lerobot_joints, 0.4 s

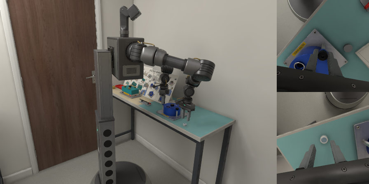R joints 77 41 -112 110 -64 -19 144, 421 -289 62, 0 -1 -100, -21 98 -1, 39. L joints 80 -4 -111 100 -71 -13 153, 381 -11 92, 0 0 -100, 65 76 0, 25. Torso joints 905. Base. Camera -313 -1297 639, 33 89 -30, 94 -34 1
{"right_j1.pos": 77.2, "right_j2.pos": 41.2, "right_j3.pos": -112.2, "right_j4.pos": 109.5, "right_j5.pos": -64.3, "right_j6.pos": -19.1, "right_j7.pos": 143.9, "right_grip.pos": 35, "left_j1.pos": 80.2, "left_j2.pos": -4.4, "left_j3.pos": -111.3, "left_j4.pos": 99.9, "left_j5.pos": -71.1, "left_j6.pos": -13.3, "left_j7.pos": 153.1, "left_grip.pos": 22, "t1.pos": 904.5, "forward.pos": 0.0, "left.pos": 0.0, "turn_left.pos": 0.0}

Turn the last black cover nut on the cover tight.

{"right_j1.pos": 77.3, "right_j2.pos": 41.2, "right_j3.pos": -112.1, "right_j4.pos": 109.7, "right_j5.pos": -64.5, "right_j6.pos": -19.0, "right_j7.pos": 144.0, "right_grip.pos": 35, "left_j1.pos": 84.7, "left_j2.pos": -6.4, "left_j3.pos": -117.4, "left_j4.pos": 100.6, "left_j5.pos": -64.2, "left_j6.pos": -9.9, "left_j7.pos": 104.0, "left_grip.pos": 12, "t1.pos": 903.5, "forward.pos": 0.0, "left.pos": 0.0, "turn_left.pos": 0.0}
